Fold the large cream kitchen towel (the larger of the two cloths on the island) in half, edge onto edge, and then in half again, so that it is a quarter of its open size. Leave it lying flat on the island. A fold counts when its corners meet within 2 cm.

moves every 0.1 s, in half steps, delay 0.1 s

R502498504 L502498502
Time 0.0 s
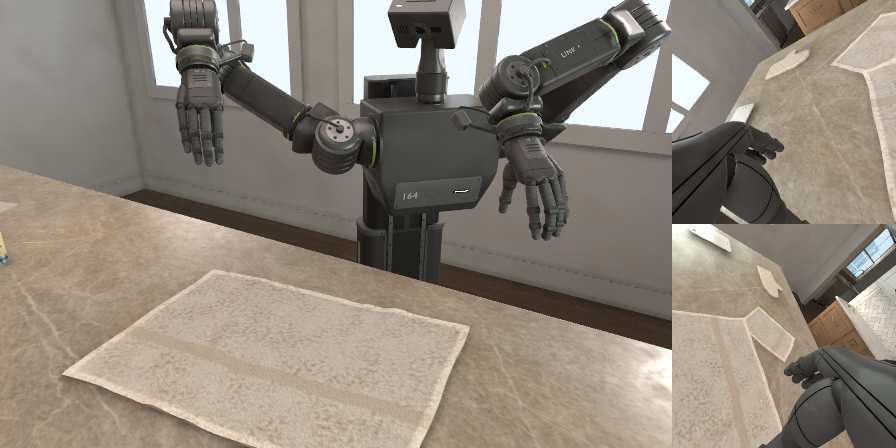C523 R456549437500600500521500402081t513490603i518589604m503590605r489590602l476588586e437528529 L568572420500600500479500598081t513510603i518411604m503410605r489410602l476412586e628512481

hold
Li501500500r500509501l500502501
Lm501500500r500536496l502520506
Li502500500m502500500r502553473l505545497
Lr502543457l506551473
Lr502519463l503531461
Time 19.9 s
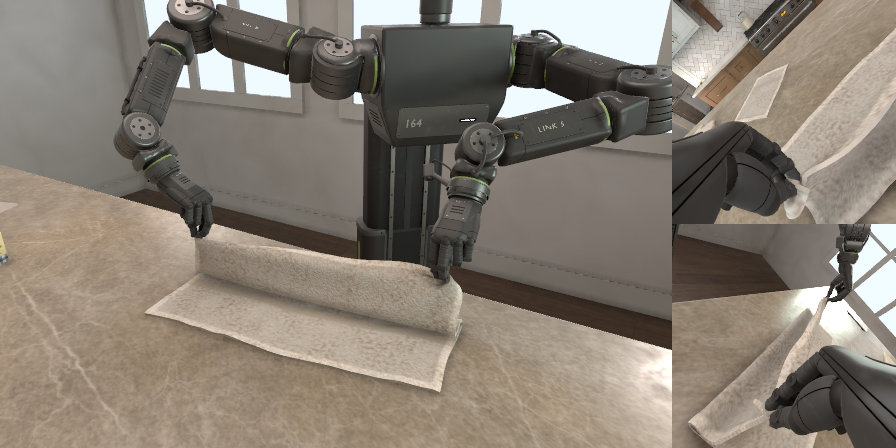C523 R435597466500600500594500467000t509532605i520539604m506545606r491536547l482535543e429508526 L541597423500600500550500587000t511464603i520455605m505454605r491464547l482465543e626537458

R448572422 L450572421
R455576431 L457576429
R464572444 L466574442
R475560464 L479562459e451562510
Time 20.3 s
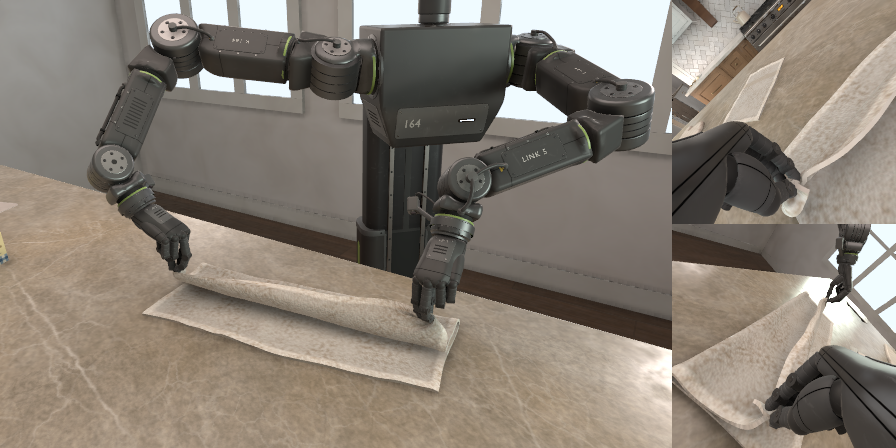C523 R426610454501600500594499467000t509532605i520539604m506545606r491536547l482535543e425519511 L533610411500600501550499587000t511464603i520455605m505454605r491464547l482465543e614544456

R484546477 L486548473e463562513
R491528489 L493530486
hold
L502506500
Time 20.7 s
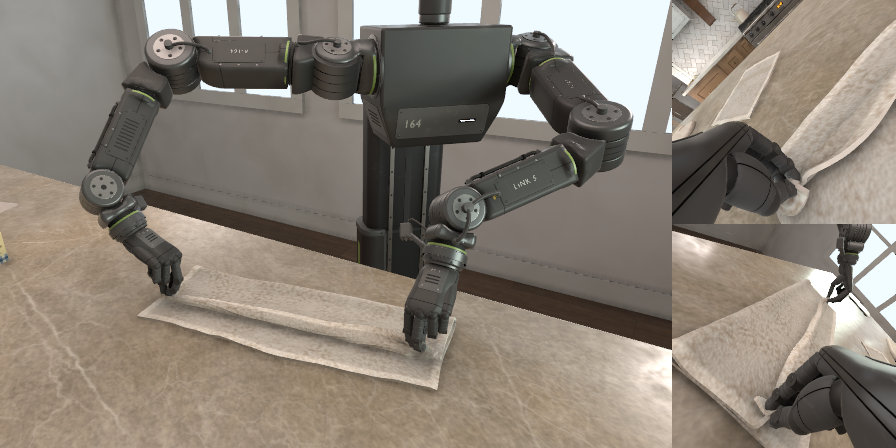C523 R424616450500600500594500467000t509532605i520539604m506545606r491536547l482535543e425523505 L531616407500600500550500587000t511464603i520455605m505454605r491464547l482465543e609551458

hold
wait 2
Rt510543473i493483490m497479486r500500501l500500501 Lt507467478i495518490m499519488r500500501
Rt506522489i499500499m499493494r501498502l500500502 Lt504486492i498504497m500505495r500502502l500500502
Rt504494498i500516501m500511498r500499505l501498505 Lt502511501i500488500m500489499r500501505l501502506
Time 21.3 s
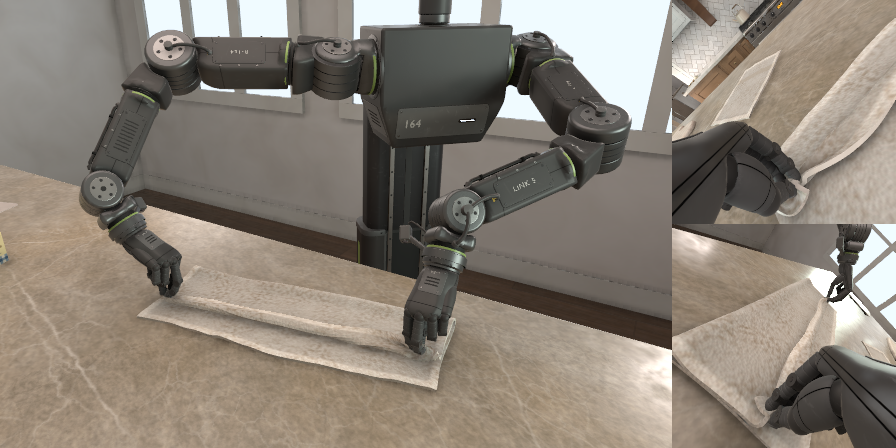C523 R424616450500600500594500467000t509532605i520539605m506546606r491535548l481535544e425523505 L531616407500600500550500587000t511464602i520455605m505453605r492465548l482465543e609552458

Rt504484499i501520501m500516499r500499507l501498506 Lt501520502i500482500m500484500r500501507
Rt504480500i501520500m500516500 Lt501524502i499483500m500484501l500501502
Rt501486501i499513500m500510501r500500504l500499502 Lt500516501i500490500m500492501r500500504l500500502
Rt500495500i499505500m500503500l500500501 Lt500505500i500498500
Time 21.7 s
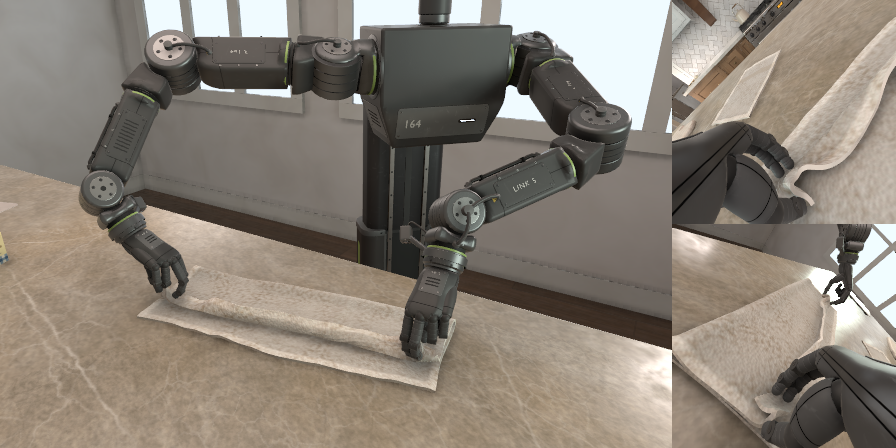C523 R424616450500600500594500467034t513516604i521562605m506563605r492534555l482533549e425523505 L531616407500600500550500587036t512485604i520436605m505436605r492466555l482467548e609552458

Rt500500501m500499500 Lm500501500
R498490500t500501500 L498500498t500498500l500500501
R494476496 L495504492e484512503
R493448486500502500500 L493506482e478518506
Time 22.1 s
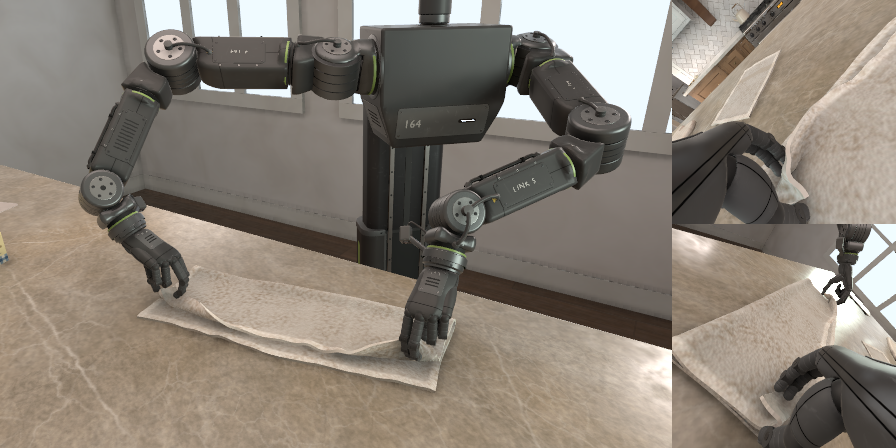C523 R423615450500600500594500467034t513516604i520563605m506562605r492534556l482533550e425523506 L531617407500600500550500587035t513485604i520437605m505437605r492466556l482467550e609552458

R500414478500504500500 L490506477e470520506
R533408463500506500500 L490502475e470518506
R583430450500508500500 L492500477e472516506
R626460439500510500500 L495492484e480514505
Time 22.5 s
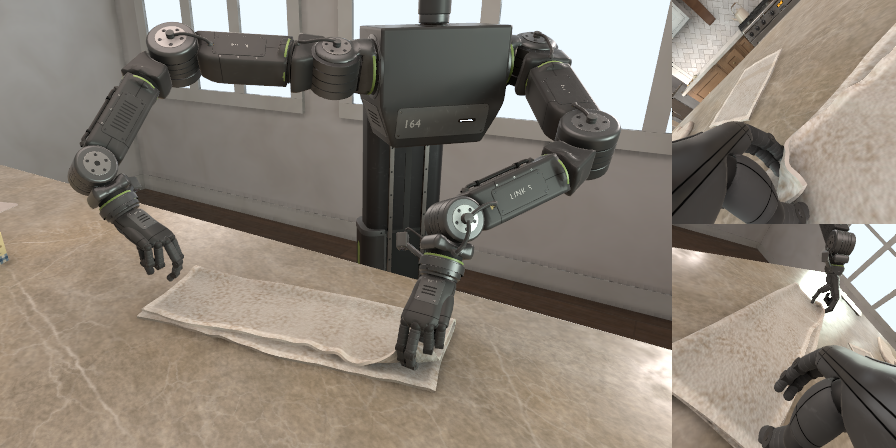C523 R427602444499600500593501464034t513516604i520563605m506562605r492534556l482533550e425519509 L529618402500600500550500587035t513484604i520437605m505437605r492466556l482467550e605555459

R649480433500512500500 L497478490e490506503
R659488430500512498500 L500460498
R661494432500512498500 L502440502
R663496432498512498500 L509430517498490500500
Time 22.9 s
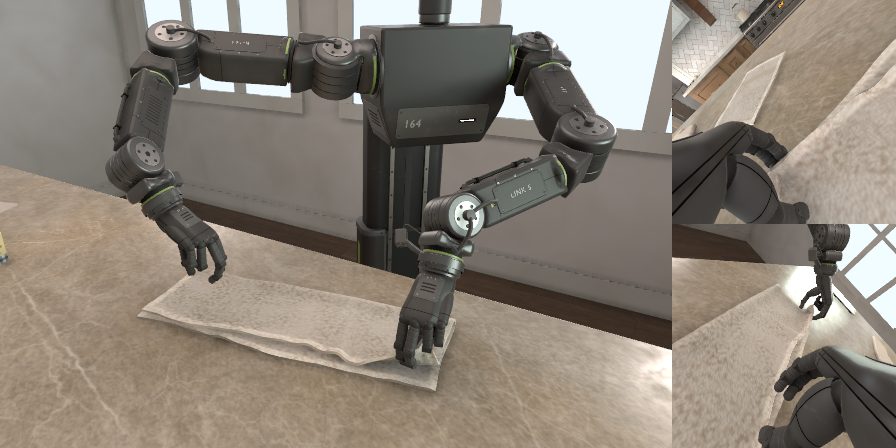C523 R452600433499600501591501458034t513516604i520563605m506562605r492534556l482533550e425519504 L528612401500600500550500587035t513484604i520437605m505437605r492466556l482467550e605555459

R663498432498512498500 L521434543500470500500
R663498432498512498500 L535448568500450500500e542482497
R663498432498512498500 L546470585500434500500e536478495
R661500430498512498500 L551492591500428500500e523470492
